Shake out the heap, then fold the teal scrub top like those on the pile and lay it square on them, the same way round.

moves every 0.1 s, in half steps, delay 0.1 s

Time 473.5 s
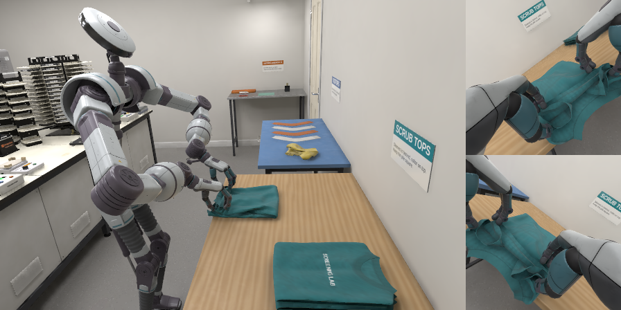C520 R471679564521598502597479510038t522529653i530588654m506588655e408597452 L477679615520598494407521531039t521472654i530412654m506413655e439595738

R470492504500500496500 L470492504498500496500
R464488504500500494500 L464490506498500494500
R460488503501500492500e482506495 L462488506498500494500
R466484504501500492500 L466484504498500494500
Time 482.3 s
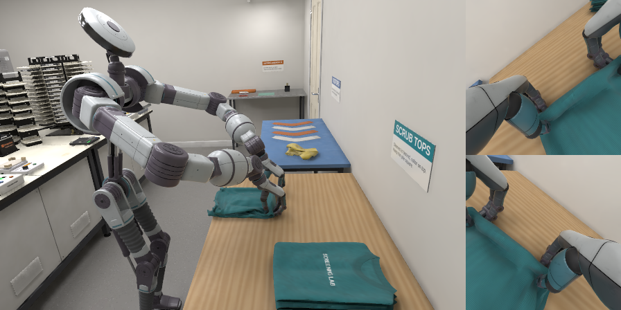C520 R532685557488599500599512500014t521539654i530572655m506573654e441588474 L539686610488599503403488521016t521464654i530428655m506426655e467587709

R494508498i500493500m500494500 L494508502i500507499m500505500
R492508497i500498499m500494500 L494508504i500507499m500505500
R492508497m500494500 L492508503i499502499m500505500
R492508499m500493499 L492506503m500506499
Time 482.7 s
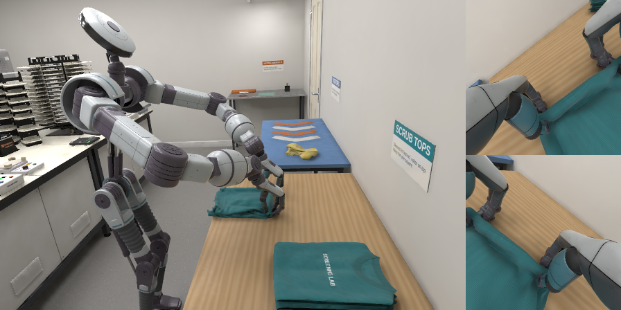C520 R531685557488599500599512500009t521538654i530568656m506568655e441588473 L539686610488599503403488521012t521465654i530433655m506431655e467587709

R494508500t500506498i500494498m500497498 Lm500506499
Rt502520494i499485495m500494496 Lt500493499i500504499m500502499
Rt503532488i499477491m501490494 Lt502480495i500514496m501506497
Rt504538484i499474488m501488493 Lt503467489i499522491m501510494
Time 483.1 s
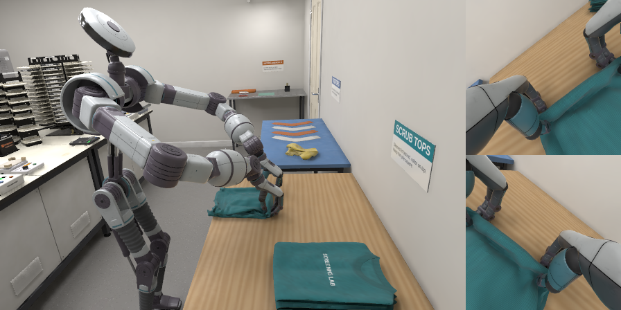C520 R530685557488599500599512500007t521540653i530567655m506566655e440588473 L538686610488599503403488521011t521465654i530432655m506435655e467587710

Rt504537485 Lt504461485i499526488m501513493
Ri496477489m501487493
Ri499476489
Lt505463485i501525488m501512494
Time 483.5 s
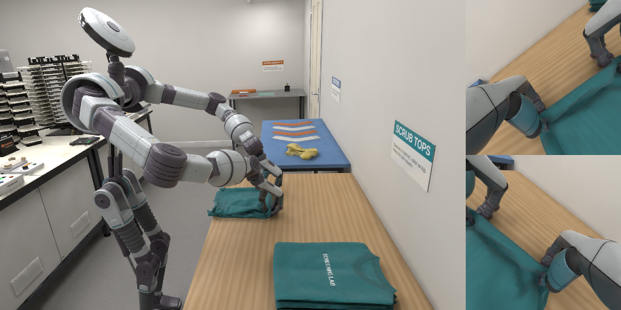C520 R530685557488599500599512500004t521542653i529566655m506566655e440588473 L538686610488599503403488521004t521461653i528436655m506437654e467587710

Rt505537485i499475488m501486493
Lt504462485m501513494
Ri499474488 Lt504462485
Li499526488
Lm502513493
Rm501485493 Li499527488
Lt504461484m501514493
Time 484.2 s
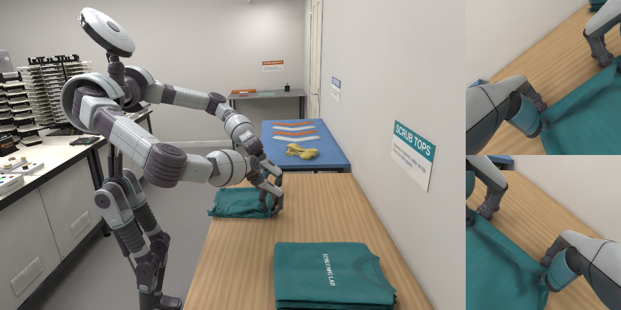C520 R530685557488599500599512500004t521541653i529565655m506566655e440588473 L538686610488599503403488521004t522461653i531436655m507437655e467587710

L498508500
Rt505538484
Lt504460484i498527487
Lm502514493
hold
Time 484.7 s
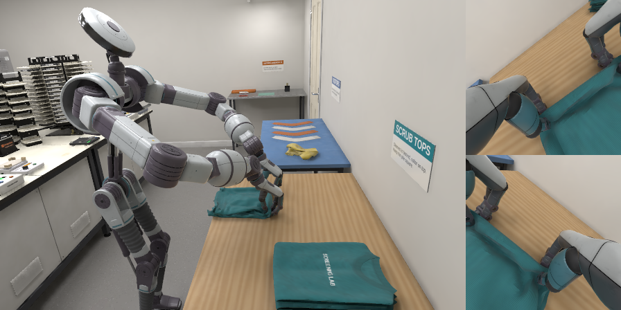C520 R530685557488599500599512500004t521541653i529565655m507566656e440588473 L538686610488599503403488521003t522461654i530437655m505438655e467587710

Lt504459484
Ri499474488
hold
Lt504459483
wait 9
R498502498 L498502500
R500496498 L498496500
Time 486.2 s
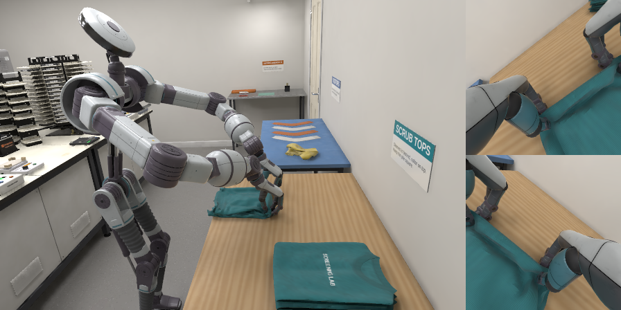C520 R530685557488599500599512500004t521541653i531565655m507566656e440588473 L538685610488599503403488521003t522461654i531437655m507438655e467587710

R502488500 L496486500
R502478500 L496478502e499484508
R502472500 L496472502e501480508
R502472500 L496472502e499482508
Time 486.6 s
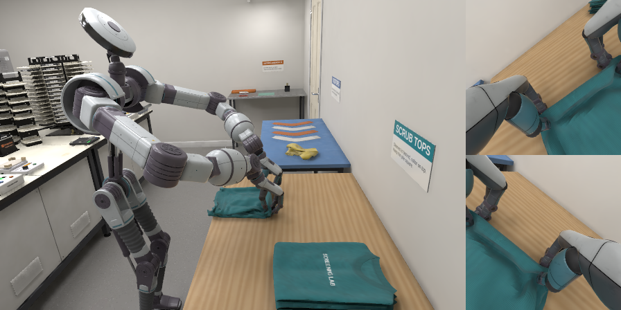C520 R530682557488599500599512500004t521541653i531564655m507566656e440587472 L537683610488599503403488521003t522461654i531437655m507438655e467586711

R498474500 L494470502500500500500e499484510
R498466500500500500500 L494464502
R496458500500500498500 L494458500
R494456500 L494458500500500500500
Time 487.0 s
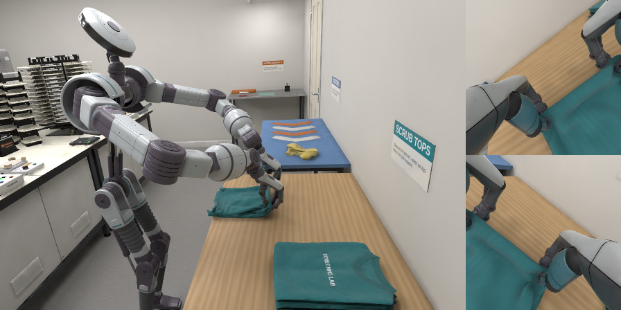C520 R530676557488599500599512500004t521541653i531564655m507566656e440584470 L536676611489599503403489521003t522461654i531437655m507438655e466582713

R494454502e499474488 L494454502500500498500
R494454502500500500500e501472490 L494454504
R494454502500500498500e499474488 L494454502498500498500
R494456500 L494454500
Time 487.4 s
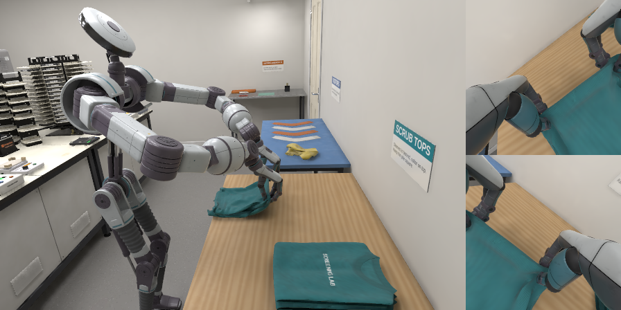C520 R529666557490599500599510500004t522541653i531564655m507565656e440579468 L535666611490599503403490521003t522461654i531437655m507438655e466578716

R494456500 L494454502e499476510
R496454500500500500500 L494454502500500500500e501472508
R496462502 L496462502
R496476502500500500500 L494478502500500500500
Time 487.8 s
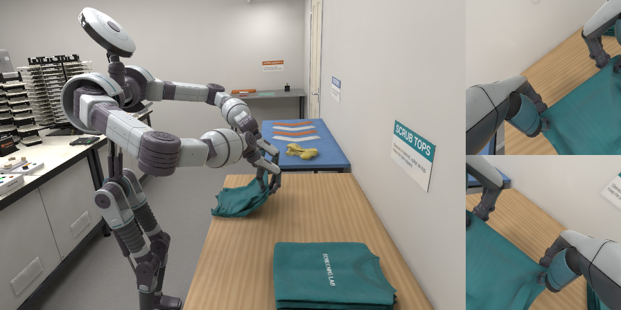C520 R528656557491600500600509500003t522541653i531564655m507565656e439575466 L534656611491600502403491521003t522461654i531437655m507438655e466573718

R498486500 L498488500
hold
hold
hold
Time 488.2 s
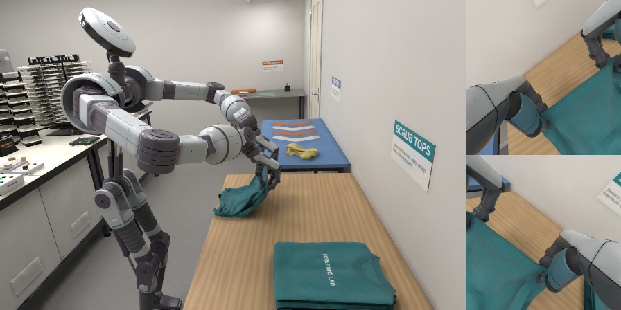C520 R528653557491600500600509500003t522541653i531564655m507565656e438573465 L534653611492600501403492521003t522461654i531437655m507438655e466571719

hold
hold
R500502500
hold
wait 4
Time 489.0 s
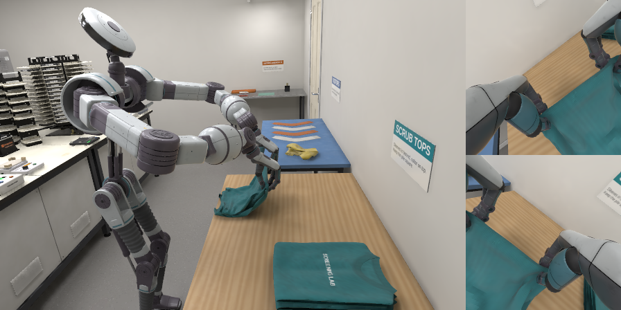C520 R528653557491600500600509500003t522541653i531564655m507565656e438574465 L534653611492600502403491521003t522461654i531437655m507438655e466572719

R498490500500500498500 L498490500500500498500
R496478500 L496478500
R494462500500500494500 L494462502500500494500
R492452501500500494500 L492452503498500494500
R490448501500500494500e491476487 L490448503498500494500e493476516
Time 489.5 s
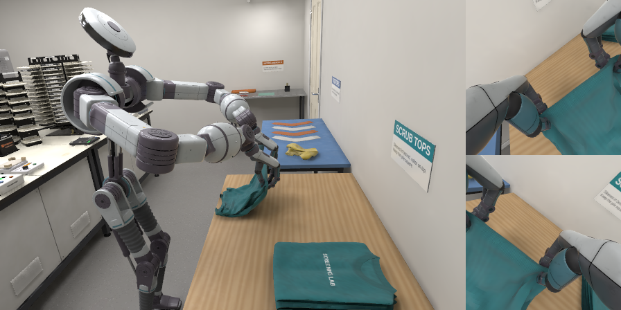C520 R527649557493600500600507499003t522541653i531564655m507565656e438572464 L533649611494600502403493521003t522461654i531437655m507438655e465570720

R490446501498500494500e493474488 L490446501498500494500e493474516
R490448501499500492500e491476487 L490448501499500492500e495478514
R490450501500500494500e491480487 L490450501498500494500e493482516
R492448499500500494500e491480487 L492448503498500494500e493480514
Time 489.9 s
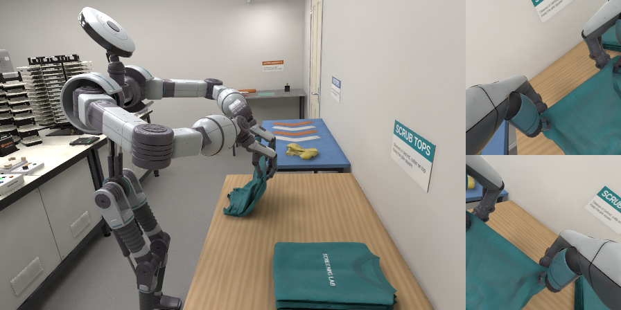C520 R525638557499600500600501499003t522541653i531564655m507565656e436568461 L531638611499600500402499521003t522461654i531437655m507438655e464566723

R492444499501500492500e491478489 L492446501499500492500e493478512
R492452499499500492500e493482490 L492452501499500492500
R496454500500500494500e495482492 L494454502498500494500
R500454500500500494500 L498454500498500494500
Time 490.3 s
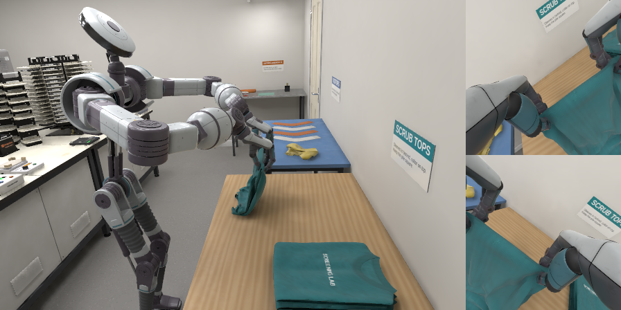C520 R524628557504600500600496499003t522541653i531564655m507565656e434564459 L530628611504600499402504521003t522461654i531437655m507438655e462562726

R500454500501500492500 L500454500499500492500
R498458500499500492500 L498458500499500492500
R498458500498500494500 L498458502498500494500
R498454502501500492500 L500456502498500494500
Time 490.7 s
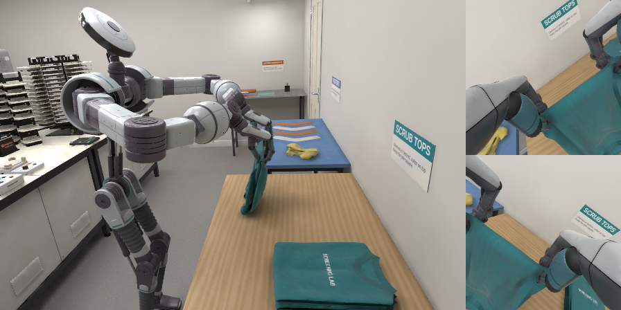C520 R524619557509600500600491499003t522541653i531565655m507565656e433561457 L530619611509600498403510521003t522461654i531437655m507438655e461559728

R498456500501500492500e495480492 L498456502499500492500e497480508
R498458498501500492500e494480494 L498458500499500492500e498480506
R498458500499500492500 L498456500499500492500e496482506
R502454500499500492500 L502456500499500492500e496486506
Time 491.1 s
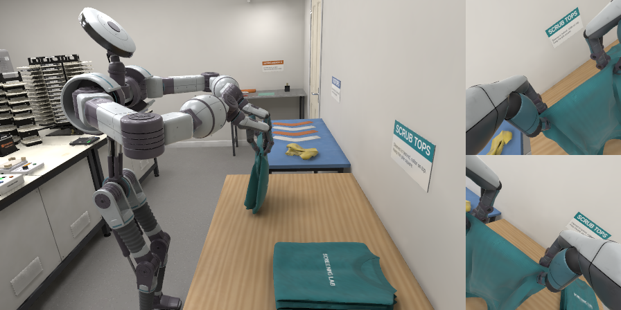C520 R524610557515599500599485499003t522541653i531565655m507565656e432558456 L530610611515599497403515521003t522461654i531436655m507438655e460556729

R504458500501498492500 L504456500499500490500e496486506
R504460500501500490500 L506458500497500490500e496490506
R506456498501500488500 L506456498497500488500e496488506
R506456498499500488500 L506458500497500488500
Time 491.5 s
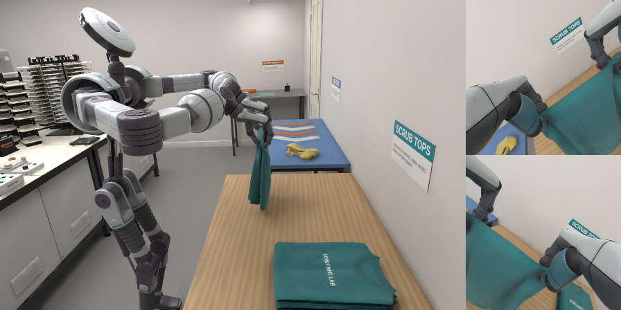C520 R524601557521598500598479500003t522541653i531565655m507565656e431555455 L531601611521598496405522521003t522460654i531436655m507437656e459553731

R506456496499500488500 L506458500499500488500
R506458498501500488500 L506456500497500490500
R506460498501500488500 L506460498497500490500
R506466498501500490500 L504466500499500490500
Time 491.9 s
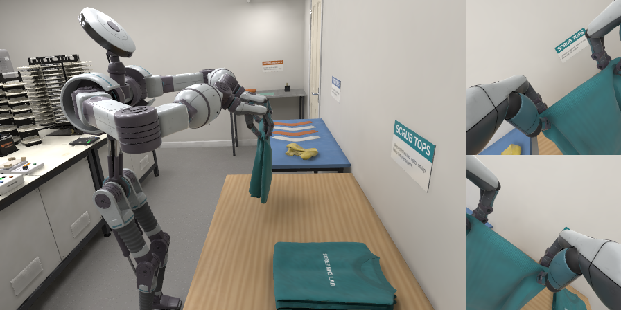C520 R526592557529596500596471500003t522542653i531565655m507566656e430553454 L532592611529596494407529520003t522460654i531436655m507437656e459551732

R504474500t504538484 L504476500499500492500
R502488500500500496500 L502488500
Rm500485492 L502496500
hold
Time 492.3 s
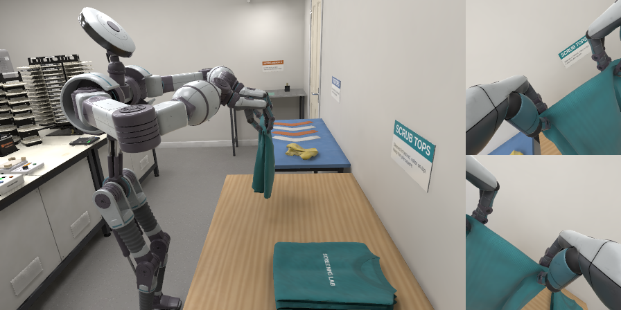C520 R527587557534594500594466499003t522542653i531565655m507566656e430552454 L533587611534594493408534520003t522460654i531436655m507437656e458550732

hold
hold
hold
hold
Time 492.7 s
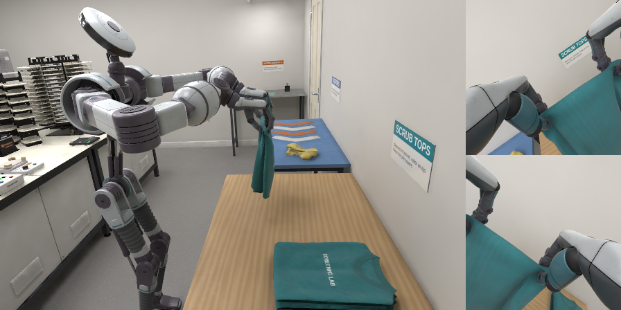C520 R527587557535594500594465499003t522542653i531565655m509566656e430552454 L533587611534594493408534520003t522460654i531436655m507437656e458550732

L498500502
hold
hold
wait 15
R504496498 L504496500500500498500
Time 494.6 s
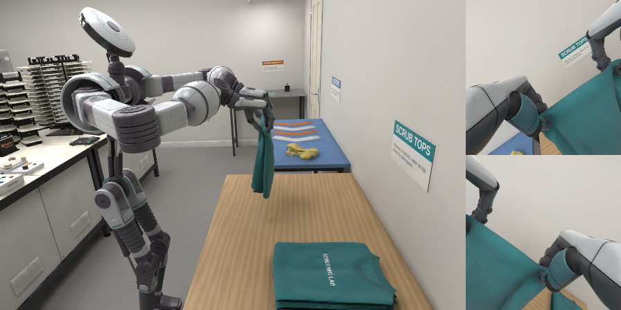C520 R527587557535594500594465499003t522542653i531565655m509566656e430552454 L533587611534594493408534520003t522460654i531436655m507437656e458550732

R508490499498500498500 L508490501500500496500
R514484499498500494500e502490500 L512484499498500494500e500490500
R516482499501500492500 L516482499499500492500
R518480497501500492500 L518480499499500492500
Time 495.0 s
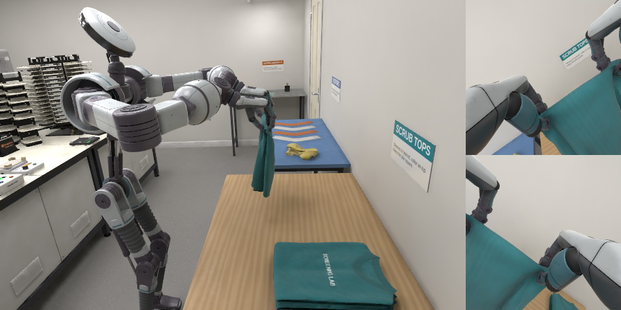C520 R529585557537593500593463500003t522542653i531565655m509566656e430551454 L535585611536593492409537520003t522460654i531436655m507437656e458550732

R516480497501500492500 L518482499499500492500
R514484497501500492500 L516484497498500494500
R512490497500500494500 L512488499498500494500
R506494498 L506492498
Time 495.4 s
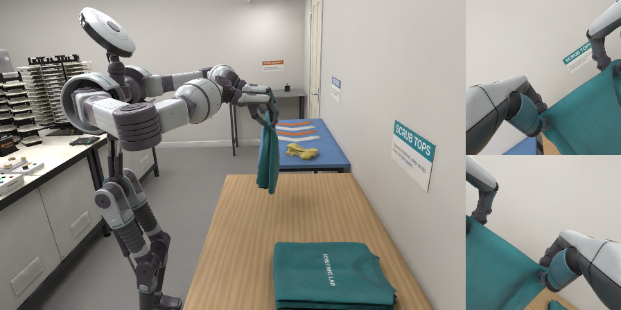C520 R533581556541591500591459499003t522542653i531565655m509566656e430551454 L539581610540591492411541519003t522460654i531436655m507437656e459549732

R502496500
hold
hold
hold
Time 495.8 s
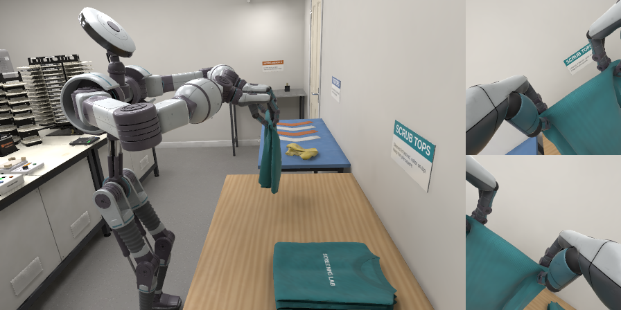C520 R533581556542591500591458500003t522542653i531565655m509566656e430551454 L539581610542591491412543519003t522460654i531436655m507437656e459549731

hold
B501498500
B502495500
B503492500
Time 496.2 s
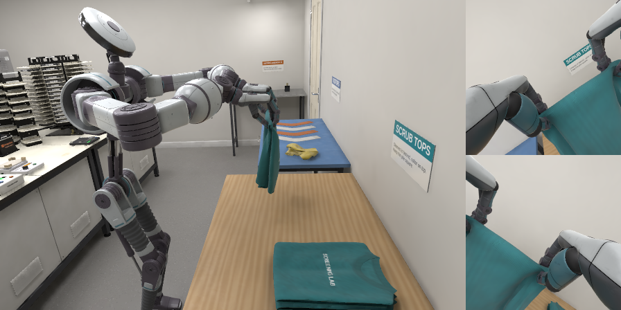C520 R533581556542591500591458500003t522542653i531565655m509566656e430551454 L539581610542590491412543519003t522460654i531436655m507437656e459549731

B504490500
B505487500
B506484500
B507481500
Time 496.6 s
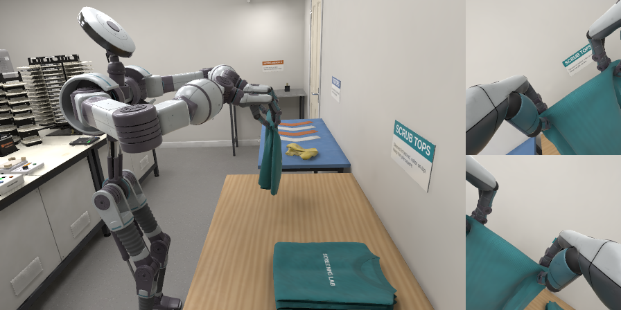C520 R535581551542591500591458499003t522542653i531565655m509566656e431551450 L540581605542591491412543519003t522460654i531436655m507437656e460549727

B509479500
B510476500
B510474500
B511471500
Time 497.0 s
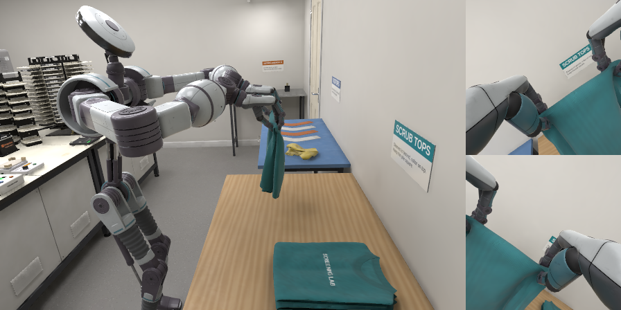C520 R537581542542591500591458500003t522542653i531565655m509566656e434551442 L543581596542590491412543519003t522460654i531436655m507437656e462549719

B512469500
B513467500
B513466500
B514464500
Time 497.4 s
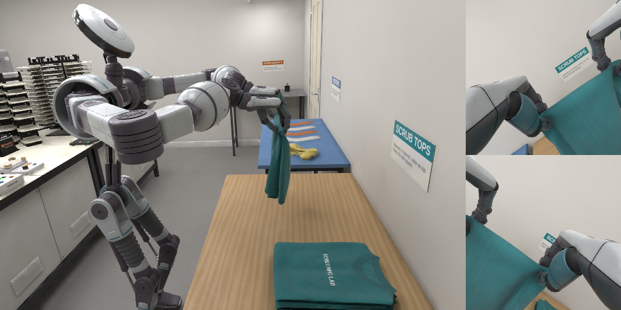C520 R541581529542591500591458500003t522542653i531565655m509566656e437551429 L546581583542590491412543519003t522460654i531436655m507437656e466549706

L500500500 B515463500
B515461500
B516460500
B516459500
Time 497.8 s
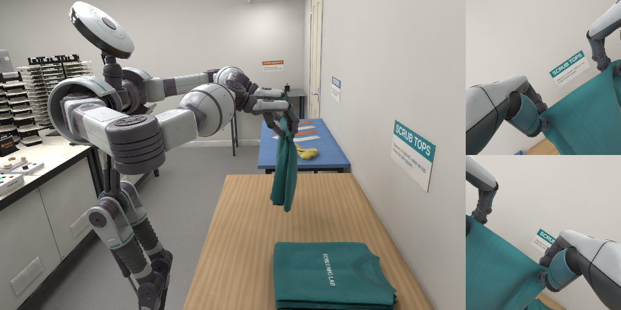C520 R545581513542591500591458500003t522542653i531565655m509566656e441551413 L551581567542591491412542519003t522460654i531436655m507437656e470549691

B517458500
B517457500
B517457500
B516457500
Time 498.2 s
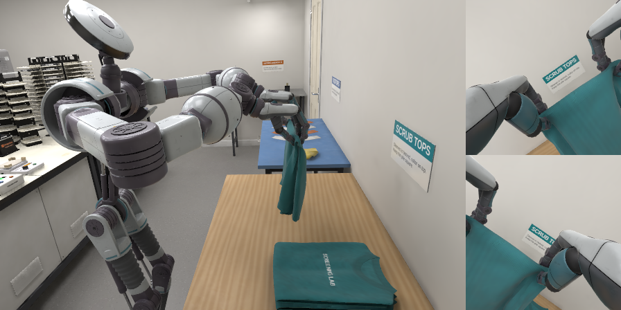C520 R550581496542591500591458500003t522542653i531565655m509566656e446551396 L555581550542591491412543519003t522460654i531436655m507437656e475549673

B517457500
B517457500
B517457500
B516458499
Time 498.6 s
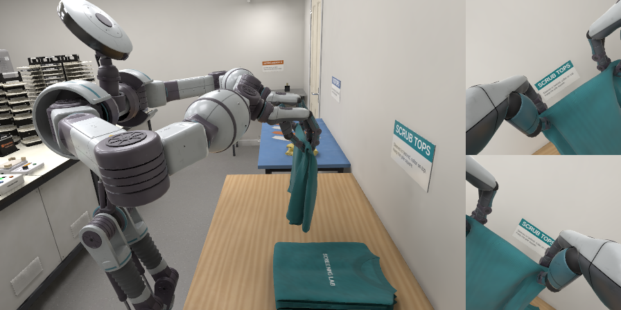C520 R554581478542591500591458499003t522542653i531565655m509566656e451551378 L560581531542590491412543519003t522460654i531436655m507437656e479549655

B516459500
B516460500
B516461500
B515462500
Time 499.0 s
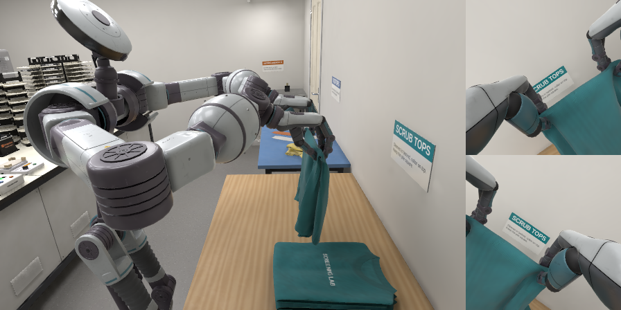C520 R559581460542591500591458499003t522542653i531565655m509566656e456551360 L565581514542591491412542519003t522460654i531436655m507437656e484549637

B514463500
B513465500
B513467500
B512469500
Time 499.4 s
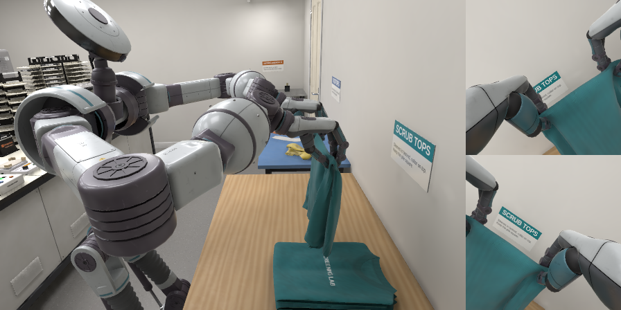C520 R563581445542591500591458499003t522542653i531565655m509566656e460551345 L569581499542591491412542519003t522460654i531436655m507437656e488549622

B512471500
B511473500
B510476500
B508478500
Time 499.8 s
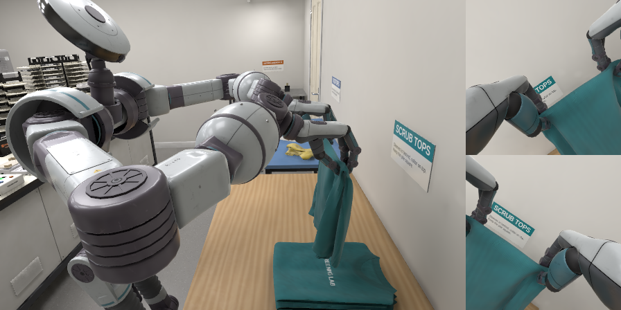C520 R567581433542591500591458499003t522542653i531565655m509566656e463551332 L572581487542591491412542519003t522460654i531436655m507437656e492549609

B507481500
B506483500
B506486500
B505489500
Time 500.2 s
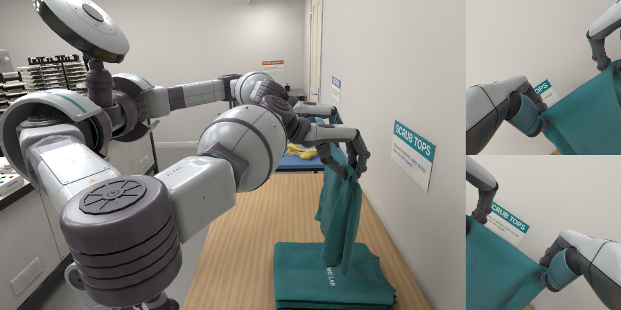C520 R568581425542591500591458499003t522542653i531565655m509566656e465551324 L574581479542591491412543519003t522460654i531436655m507437656e494549601

B503492500
B502494500
hold
hold
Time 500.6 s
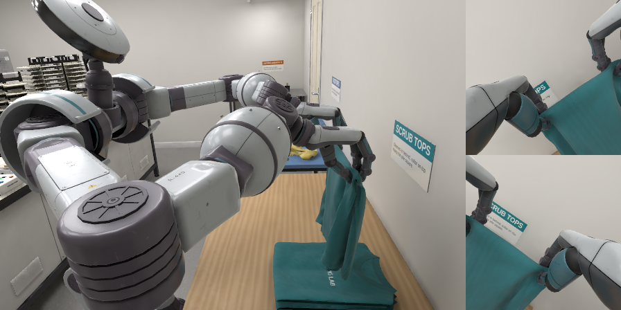C520 R570581422542591500591458499003t522542653i531565655m509566656e466551320 L575581476541591491412542519003t522460654i531436655m507437656e495549597

hold
hold
hold
hold
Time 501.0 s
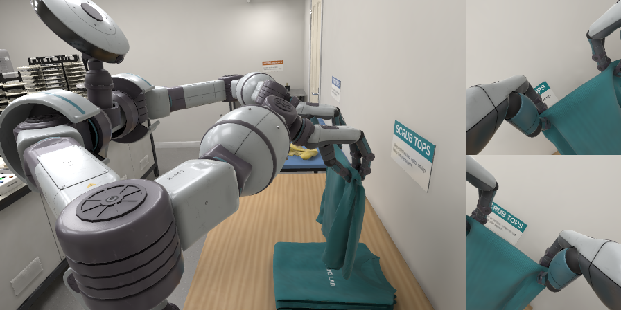C520 R569581422542591500591458499003t522542653i531565655m509566656e466551320 L575581476542591491412543519003t522460654i531436655m507437656e495549597

hold
hold
hold
hold
hold
